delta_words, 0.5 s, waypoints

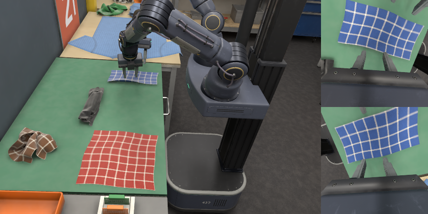R -65 640 1211, 0 97 -22, -98 4 18, 45. L -99 647 1075, 0 96 26, 98 -5 19, 45. Base. Camera 1443, 5 61 79, 100 -7 0

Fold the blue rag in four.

R left 24 down 12 near 4 tipnear 1 ccw 11 tipleft 3 L right 11 down 4 away 14 tipnear 1 cw 10 tipleft 3 B500500500
